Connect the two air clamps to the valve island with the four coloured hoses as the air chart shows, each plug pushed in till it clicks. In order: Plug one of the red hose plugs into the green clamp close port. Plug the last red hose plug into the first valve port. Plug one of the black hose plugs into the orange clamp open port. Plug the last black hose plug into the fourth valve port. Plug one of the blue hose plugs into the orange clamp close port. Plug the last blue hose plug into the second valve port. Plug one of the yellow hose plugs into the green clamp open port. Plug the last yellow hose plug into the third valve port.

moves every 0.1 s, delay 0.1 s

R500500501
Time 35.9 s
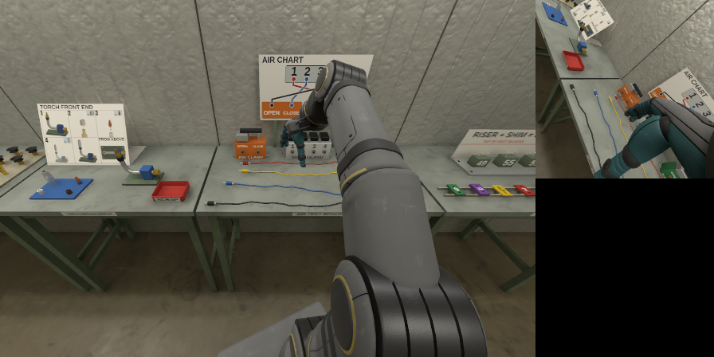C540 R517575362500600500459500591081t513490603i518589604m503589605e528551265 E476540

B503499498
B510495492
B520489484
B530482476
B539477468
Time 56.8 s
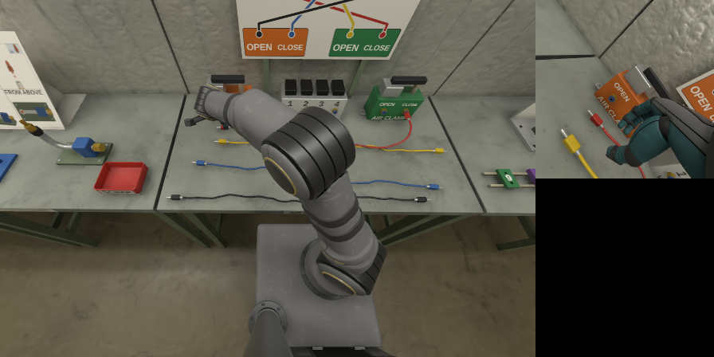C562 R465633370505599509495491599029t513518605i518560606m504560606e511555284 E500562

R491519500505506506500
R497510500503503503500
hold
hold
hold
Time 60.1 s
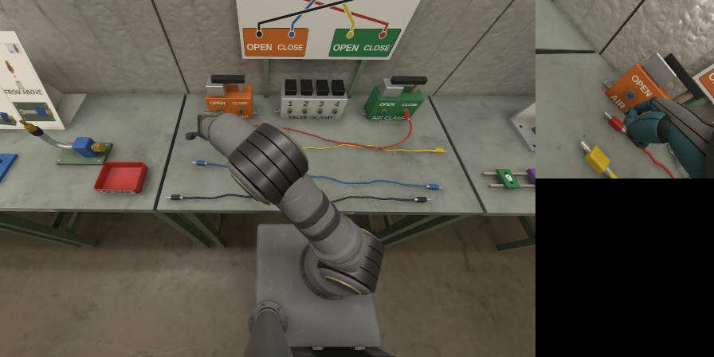C562 R463650374500599514501486599000t522568577i518589604m505528559e501563287 E500562

R500514493m500504496
R501504487m500504496
R501492486
R501482490
R501475495
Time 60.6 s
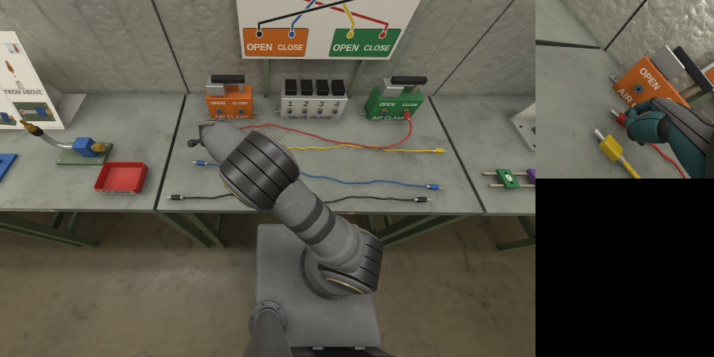C562 R463651370500599514501486599000t522568577i518589604m505533553e500563284 E500562

R501477499
R501484501
hold
hold
hold
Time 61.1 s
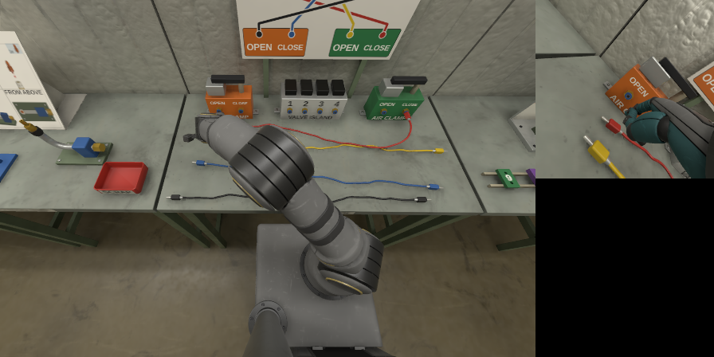C562 R463645370500599514501486599000t522568577i518589604m505534553e504560284 E500562

hold
R502491501499499501500t494472522i500494501m500502529
R502483501498498502500t491451527i500489501m499526552
R503481505497497503500i500488501
R504486509496495505500i500492499m499527525
R505492513495494506500i500492499
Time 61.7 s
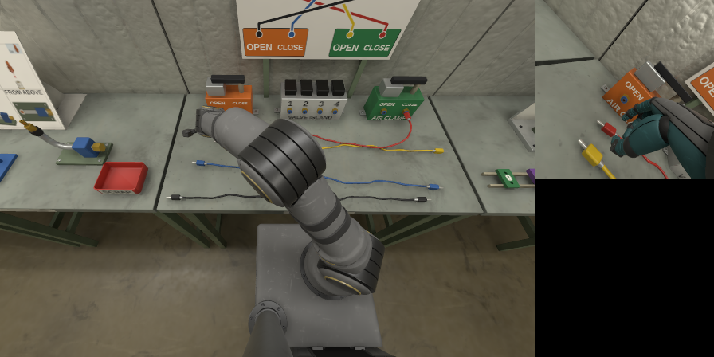C562 R463640371497599511498489599030t514523604i518576606m504557604e508557285 E500562

R505495514494493507500t499491501i500490500
R505495514494493507500t499498501i500488500
R505495514495493507500t500495500i500489500
R505495514495493507500t500502500i500495500
R505496514495493507500m500499500
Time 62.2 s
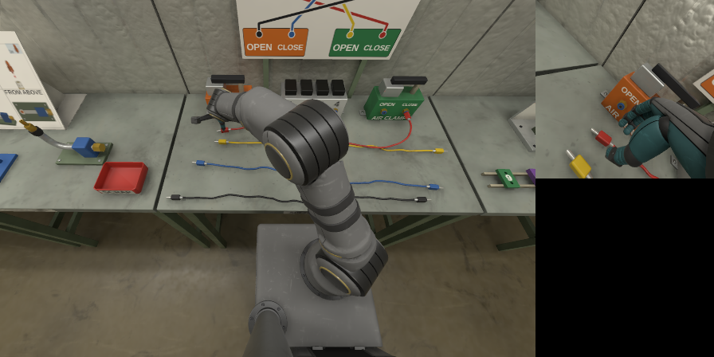C562 R464638376487599503489496599032t513516605i518562606m504560605e516556293 E500562

R505496513495494507500t500510498i500496499m500497499
R504496512496495506500t500502500i500497500m500499500
R503496508497496505500t500499500i500499500m500501500
hold
hold
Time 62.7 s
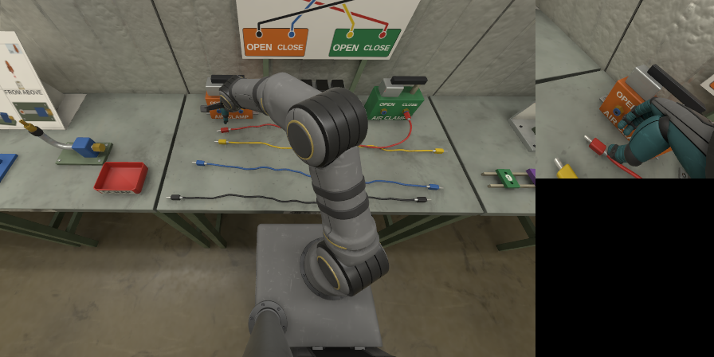C562 R465637380480598496482500598027t513519604i518560605m504559605e523557299 E500562

hold
hold
R499512500
R496524499
R494533499
R493532499
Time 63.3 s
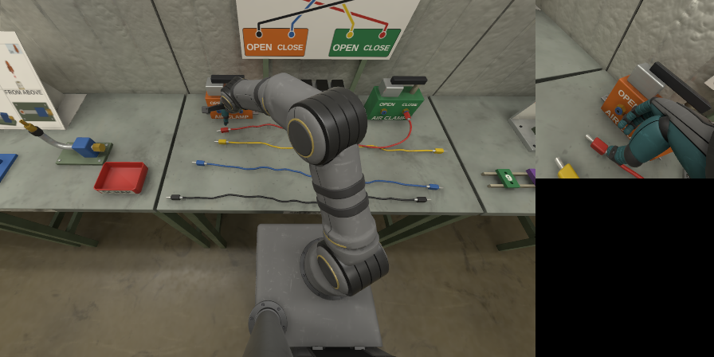C562 R464641380479598496482501598029t513519604i518560605m504560605e520560301 E500562

R495528499501500500500
R496523499
R498515499
hold
hold
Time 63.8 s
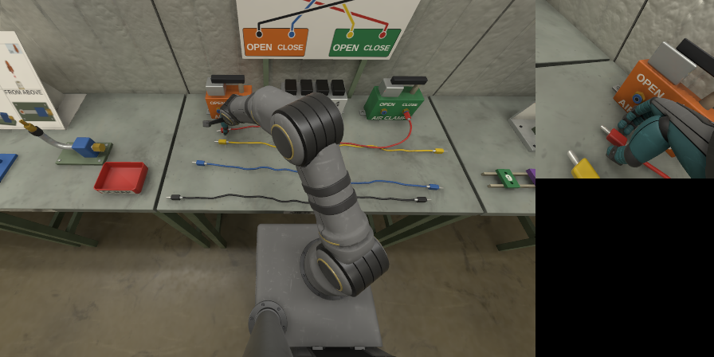C562 R462652380479598496482500598029t513519604i518560605m504560605e516563302 E500562

R501500500
hold
Rm500500501
Rt500505500i500494500m500495501
Rt500511500i500489500m500490500
Rt500509498i500494498m500497499
Rt502521493i499486495m500493497
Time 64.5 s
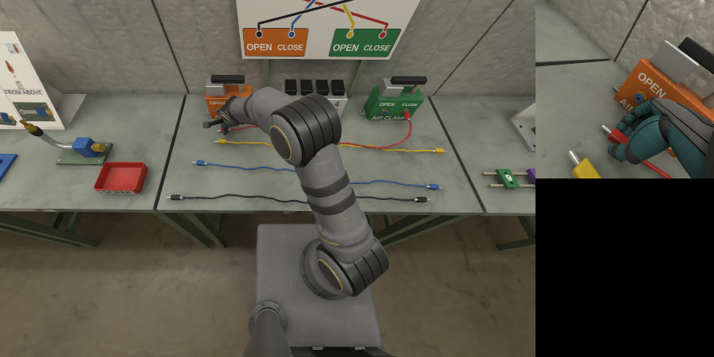C562 R462652380479598497482500598014t513526604i518552605m504553605e516563302 E500562

Rt504531485i499480490m500490495
Rt503527487i499480492m500489496
R501492497500502500500
R501481492500505500500
R502468487500509500500i502480491
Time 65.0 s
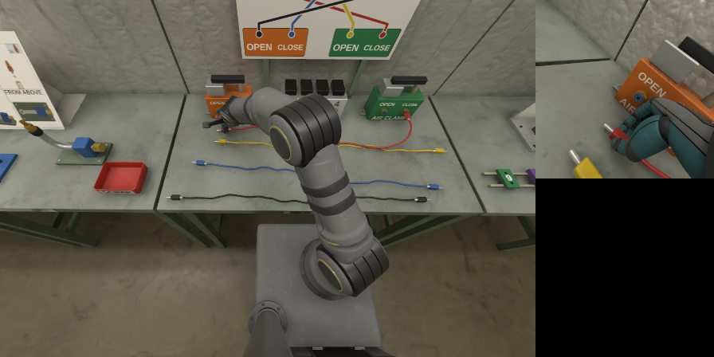C562 R462650379479598497483500599009t513530603i514552604m503551604e516562300 E500562

R505459483500514500500t503525488
R511460484500518500500t502524489i501480492
R518469488500521500500t503527487
R525480493500523500500t503527487i494485493
R530487496499524500500t504525489i493487494
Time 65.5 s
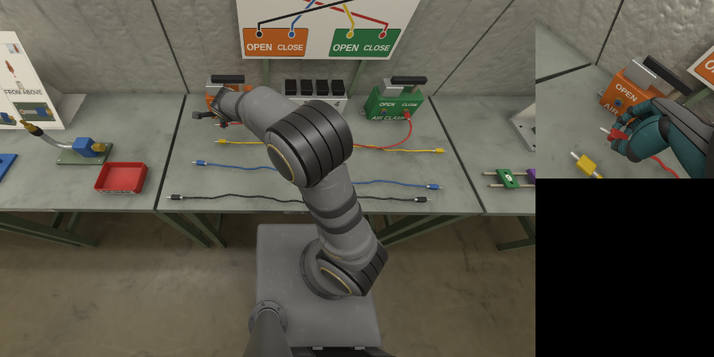C562 R467636374479598502508500600009t512529603i523548604m504553605e515554288 E500562

R532491498499524500500t504522490i494488495m500491496
R533492498500524499500t504521491i497488495
R533493499500524499500t504520492m501492497
R533493499500524499500
R533494499500525500500t503519492
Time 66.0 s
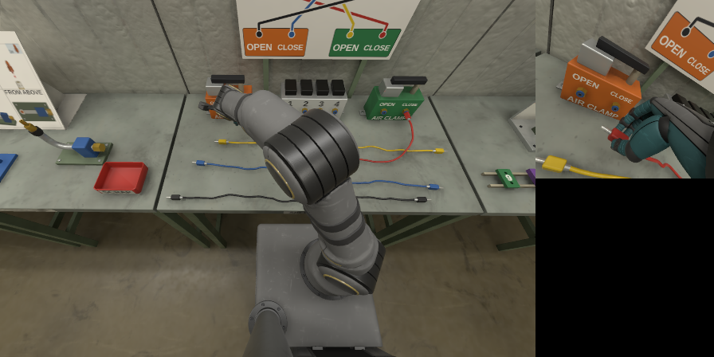C562 R480633373481598509542500591010t512529604i519550605m504553605e515552282 E500562

R533495500500525500500
R533496500500525500500
R533496501500524500500t503521491i498487494
R533497502500524499500
R534497503500524499500
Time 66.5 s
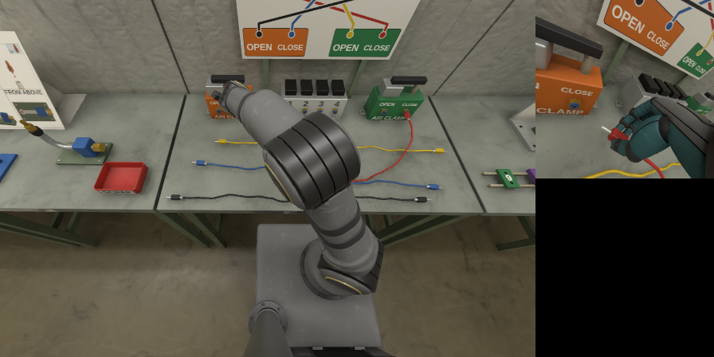C562 R495631373485598516574500568010t513529603i519550605m504552605e514552281 E500562

R534498504499524500500t504522491i498486494m500491496
R534499504500524500500t504523490i498485494
R534500504500524500500
R535501505500524499500
R535500505499524500500i500484493
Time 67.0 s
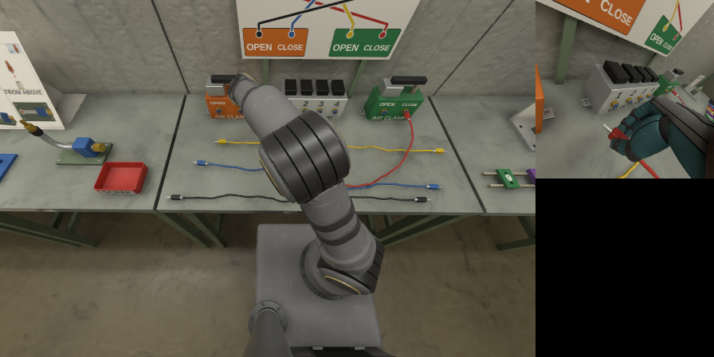C562 R510631375492598519592500538009t514529604i516551605m503551604e512554284 E500562

R535501506499524500500t502522490m501493497
R531503506500523500500
R526508507500522500500
R519515509500519500500t501522491i500485494m500494497
R512522511500516500500
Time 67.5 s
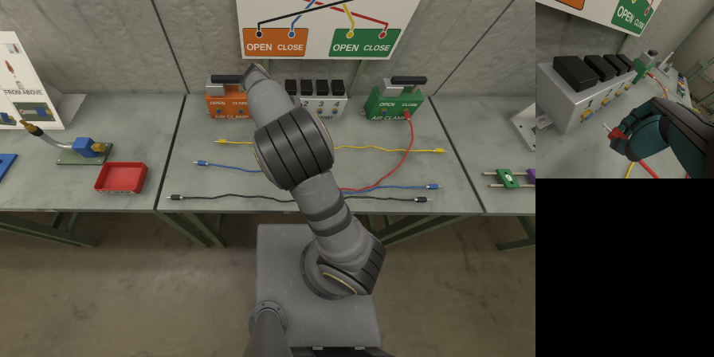C562 R520633378497598521600501510009t514529604i517551605m504551604e510559291 E500562

R506524511500512499500
R502522509500508500500
R501515506500505500500t501521491
hold
Rt501520491i499486494
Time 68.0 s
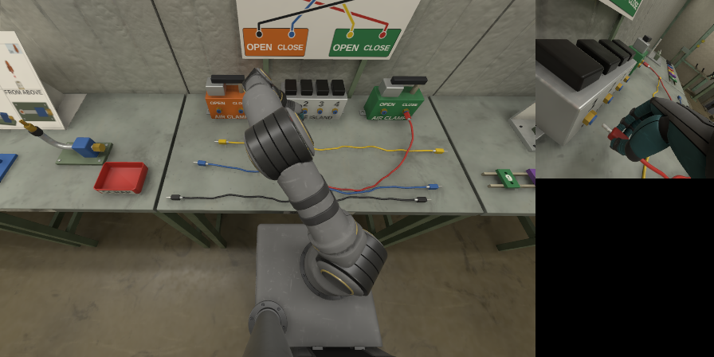C562 R522641381501598521600500497009t514529604i518551605m504551604e507566298 E500562

hold
hold
Rt501521491
hold
R500499500t501522490i499485493
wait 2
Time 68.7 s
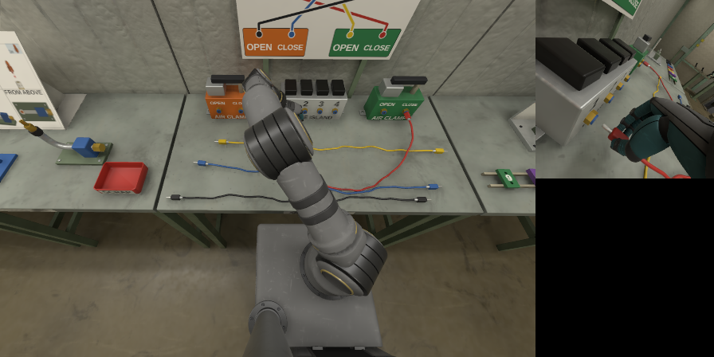C562 R522641381500598521600500497009t513529603i517551605m504551604e506566298 E500562

R501499500t502523489i500484493m500492496
Rt502524489i500483493
hold
Rt502525488
R501500502499499500500
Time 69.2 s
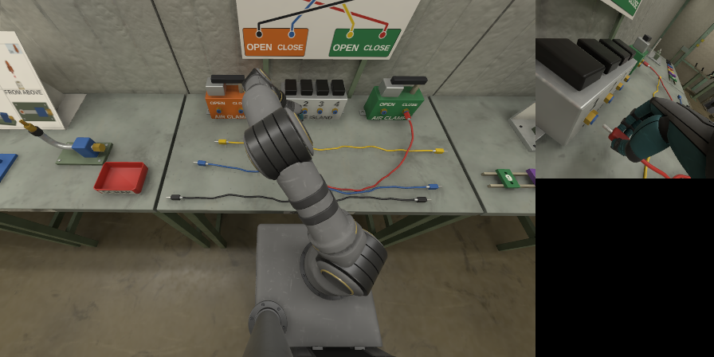C562 R521641381500598521600500497009t513529603i516551605m503551604e507566298 E500562

R501501505498498500500t502524489
R501501508497497500500
R501501508
R501500506
R501499505
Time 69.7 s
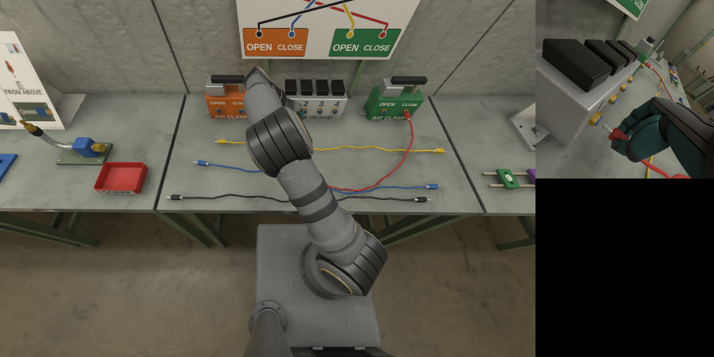C562 R521642383500598518600500500009t513529603i516551605m503551604e507568300 E500562

R501499504
R501499504
R501500504
R501500505
R501500504t501523490
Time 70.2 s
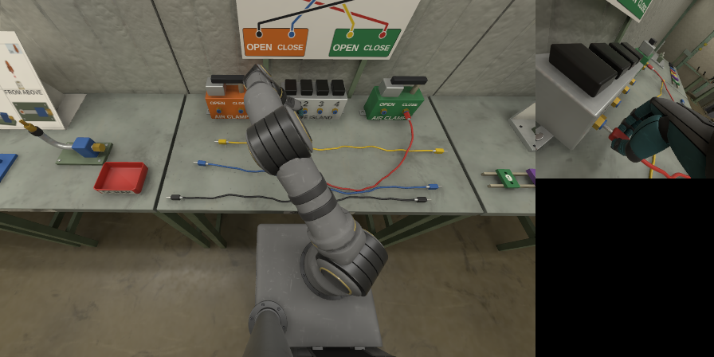C562 R522642385500598518600500500009t513529603i516551605m503551604e507569301 E500562

hold
hold
hold
R501500503t503529484i501479490m501490495
R501500505t504531483i501478489m501489495
